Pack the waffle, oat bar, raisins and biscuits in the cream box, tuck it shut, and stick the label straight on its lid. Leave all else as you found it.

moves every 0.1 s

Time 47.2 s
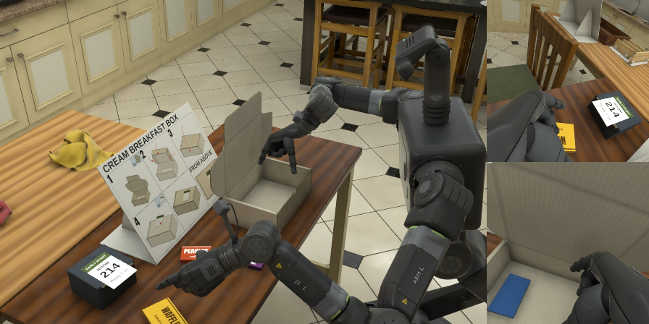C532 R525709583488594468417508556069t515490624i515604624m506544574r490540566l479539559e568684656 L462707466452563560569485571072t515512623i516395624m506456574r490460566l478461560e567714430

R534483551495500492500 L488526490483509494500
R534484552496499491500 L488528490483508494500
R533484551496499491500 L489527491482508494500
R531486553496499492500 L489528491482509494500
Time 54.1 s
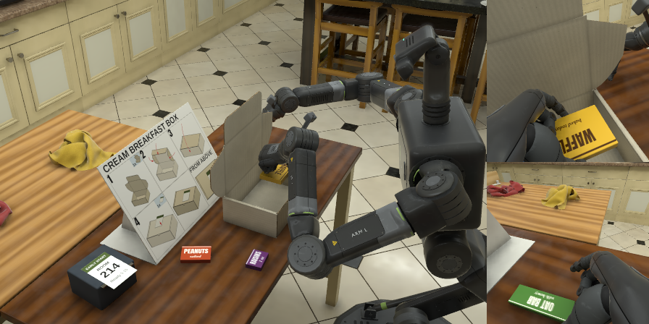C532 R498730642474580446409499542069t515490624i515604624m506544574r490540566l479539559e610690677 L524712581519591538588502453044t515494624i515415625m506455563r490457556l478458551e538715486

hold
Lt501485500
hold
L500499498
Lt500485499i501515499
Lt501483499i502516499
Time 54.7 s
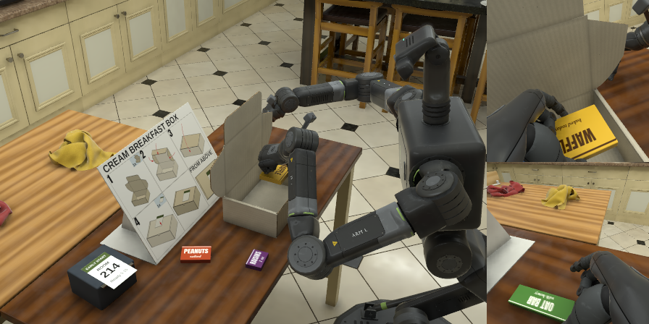C532 R498730642474580446409499542069t515490624i515604624m506544574r490540566l479539559e610690677 L524712581519591538588502453044t515494625i515415625m506455563r490457556l478458551e539715485

Li502517499
Li502516499
Lt500484499
R500499499t500507501i499492501 L501503499i501515499
R500499498500499500500 L500511499t500485499
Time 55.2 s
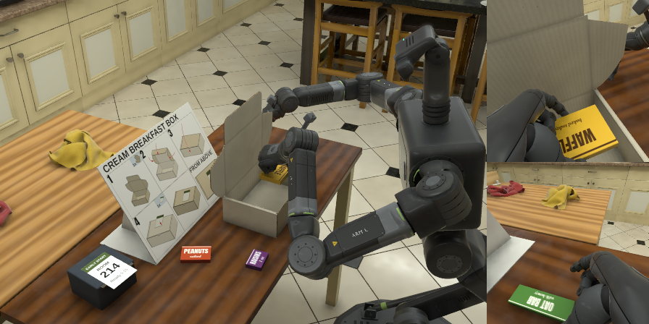C532 R498730642474580446409499542067t515491624i515602625m506544574r490540566l479539559e610690677 L524713581519591538588502453044t515494624i516415625m506455563r490457556l478458551e539715485

R500499497500498500500t500507501i500492501 L498523500
R499498496499497501500t500504500i500495500 L496534500i500514499
R498498495499496501500t500504500 L496541500500501500500t501486500
R498498494499496501500i500498500 L497542500t502487500i501513500
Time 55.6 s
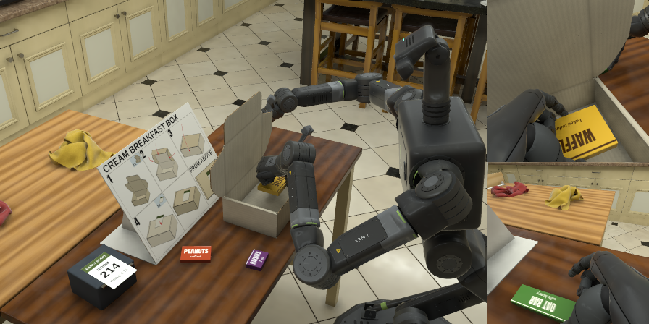C532 R497730641475580445408498539054t515499625i515593625m506544574r490540566l479539559e609690676 L522725581519591537588501452044t515494624i515415625m506455563r490457556l478458551e543721482

R498498493499496500500t500502500i500497500 L498536500i501512500
R498498494499496500500t500508501i500491501m500500498r500500498l500500499 L499526500
R499499496500496500500t500501500i500499500m500500501r501500500l500499500 L500516499t501484500i501515499
R500499497i500503500r500500501 L500509499t500482499i501519498
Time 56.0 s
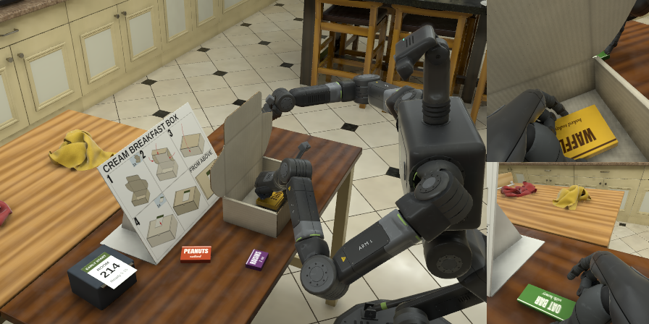C532 R496730639478579443406499534046t515504625i515587626m506544573r490540565l479539559e607691676 L521736581519591537588501452044t516494625i515414626m506455563r490457556l478458551e547726480

R500499498500499500500t500497499r500500501l500500501 L501505499t501481499
hold
hold
R501499499 Lt500482499i501517499
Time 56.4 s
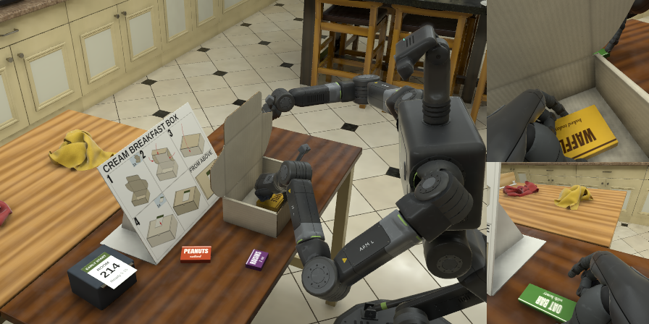C532 R496730639479579442406499533052t515501624i515592626m506544575r490540566l479539560e607691676 L521738581519591537588501452044t516494625i515415625m506455563r490457556l478458551e548727480

hold
Lt500484499i502515499
hold
R500502497500500501500t500506500i500496500 Lt500492500i501508500
R499509494t500512500i500490500 L501499499t500500501i499500500
R499515492t500512500i500490500 Lt500501500i499499500
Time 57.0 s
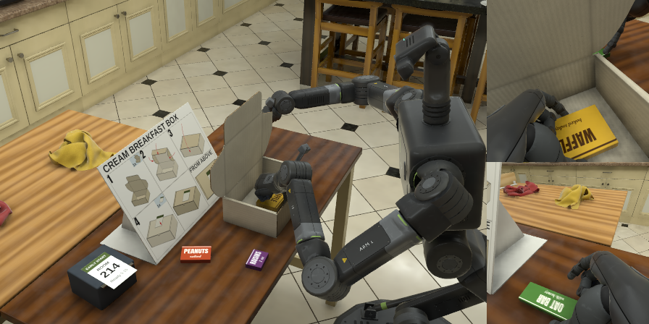C532 R496733638479579442405498533041t515509624i515586626m506544575r490540566l479539560e607692675 L521738581519591537588501452046t516495625i515413625m506455563r490457556l478458551e548727480

R499516492t500511500i500490500 Lt500502500i499499500
R499513494t500510500i500489500 Lt500502500i500499500
R499509495t500509500i500488500 Lt500502500i500498500
R500505497t500509500i500494500 L501497499t499509500i500490500m500501504r500502504l500501503
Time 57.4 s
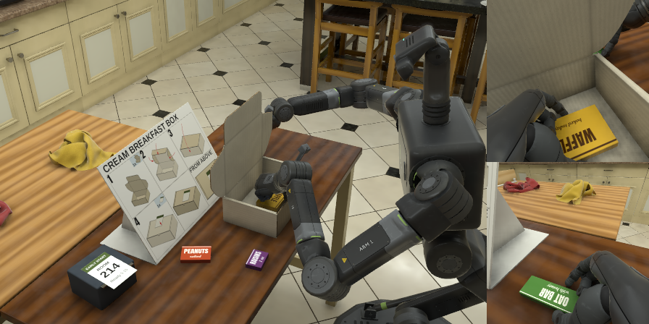C532 R495738636478579442406498533023t515521624i515572626m506544575r490540566l479539560e605695674 L521738581519591537588501452049t516497625i515411625m506455563r490457556l478459551e548727480

Rt500502500i500494500 L501494499t499512499i500489500m500502507r500501504
R501501499t500499500 L501485499i500492500m500502508r500502507l501502506
Rt500508498i501487497m500500498r500500499l500500499 L500474497500499500500t500501500m500500506e489487504
R500501498t501519495i503479494m500500497r500500497l501500497 L498461494499498500500m500499504r500500504l500500503
